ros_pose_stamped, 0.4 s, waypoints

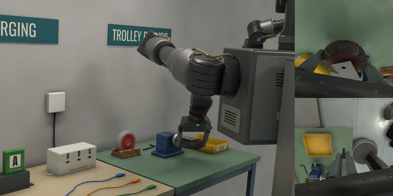R 567 -185 1128, 0 0 -100, -72 -69 0, 12. L 493 104 928, 34 -2 -94, 7 100 0, 99. Base. Camera -1016 755 1352, 95 -28 -15, -28 -96 6
right_pose: {position: {x: 0.5667, y: -0.1854, z: 1.1284}, orientation: {x: 0.920, y: -0.391, z: 0.001, w: 0.001}}
right_gripper: {position: 0.0117}
left_pose: {position: {x: 0.4931, y: 0.1044, z: 0.9278}, orientation: {x: 0.033, y: 0.984, z: -0.006, w: 0.174}}
left_gripper: {position: 0.0995}
base: {forward: 0.0000, left: 0.0000, turn_left: 0.000}

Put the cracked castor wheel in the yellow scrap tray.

right_pose: {position: {x: 0.5664, y: -0.1855, z: 1.1286}, orientation: {x: 0.920, y: -0.391, z: 0.001, w: 0.001}}
right_gripper: {position: 0.0002}
left_pose: {position: {x: 0.4256, y: 0.0693, z: 0.9367}, orientation: {x: 0.055, y: 0.984, z: -0.007, w: 0.171}}
left_gripper: {position: 0.0896}
